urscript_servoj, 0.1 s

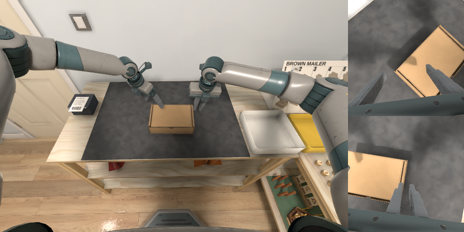R joints 73 33 -84 101 69 -82 68, 635 -132 138, 15 7 -99, -1 -100 -8, 18. L joints 96 26 -125 86 102 -38 15, 701 97 118, 16 -31 -94, -64 -76 14, 110. Torso joints 800. Base. Head -1 52. Camera 132 -2 716, 62 -1 -79, -2 -100 0
servoj([1.2748, 0.5837, -1.4643, 1.7673, 1.1989, -1.4317, 1.1926]) # right
rq_move(220) # right
servoj([1.6733, 0.4478, -2.1762, 1.5017, 1.7849, -0.6673, 0.2615]) # left
rq_move(37) # left
set_torso([0.800])
set_base([0.000, 0.000, 0.0000])
set_head([-0.0198, 0.9017])

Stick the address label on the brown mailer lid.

servoj([1.3206, 0.4893, -1.4726, 1.4834, 1.3316, -1.5060, 1.0178]) # right
servoj([1.6853, 0.5827, -2.1874, 1.6819, 1.3880, -0.6929, 0.4027]) # left
set_torso([0.801])
set_base([0.000, 0.000, 0.0001])
